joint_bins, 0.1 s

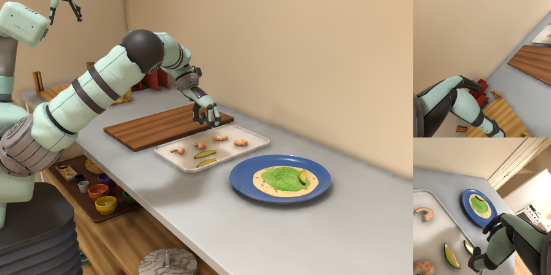R joints 144 55 -121 95 -118 118 -84, 569 -230 99, 0 0 -100, 13 -99 1, 19, tips 14 17 91, 14 62 91, 5 36 62. L joints 45 135 9 93 158 -102 51, 425 368 345, 0 0 -100, -100 0 0, 81, tips 13 10 103, 18 -89 104, 3 -90 105. Torso joints 117. Base. Camera -75 -1178 552, 52 76 -39, 82 -58 -5

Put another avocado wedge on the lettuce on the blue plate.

129 127 128 128 129 129 128 60 128 128 128 128 128 128 128 128 128 128 128 128 128 128 128 128 255 128 128 128 128 128 128 128 128 128 128 128 128 128
